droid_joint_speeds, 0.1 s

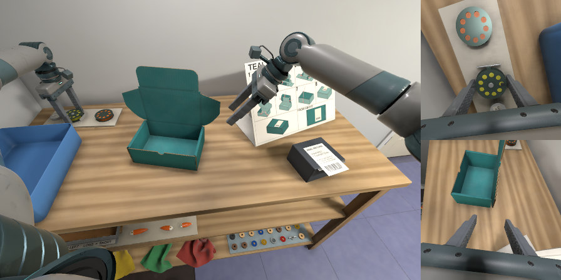R joints 88 6 -79 72 107 -73 139, 636 185 144, -14 54 -83, 97 26 0, 70. L joints 98 73 -110 44 100 -82 79, 504 850 22, 0 0 -100, -94 -34 0, 75. Torso joints 581. Base. Head 24 44. Camera 131 49 530, 65 28 -70, 40 -92 1

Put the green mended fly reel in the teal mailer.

[0.00, 0.00, 0.00, 0.00, 0.00, 0.00, 0.00, 0.45, 0.04, 0.04, 0.00, 0.07, -0.03, -0.02, 0.03, 0.46, 0.000, 0.000, 0.000, 0.00, 0.00, 0.00]
